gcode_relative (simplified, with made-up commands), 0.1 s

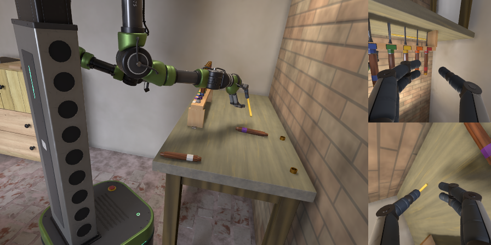R 594 -379 880, 66 -25 -71, -73 2 -68, 37, tips 0 -28 145, 12 26 147, -12 26 146. L 482 42 900, 90 -38 -19, 40 92 4, 35, tips 0 27 146, 12 -26 146, -12 -25 147. Base. Camera -363 -863 1181, 68 61 -39, 69 -72 8

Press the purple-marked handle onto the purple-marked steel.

T1 G91 G1 X-2.4 Y-7.1 Z-7.3 A0.0 B2.0 C2.2 S36.3
T2 G91 G1 X0.0 Y0.0 Z0.0 A0.0 B0.0 C0.0 S35.4
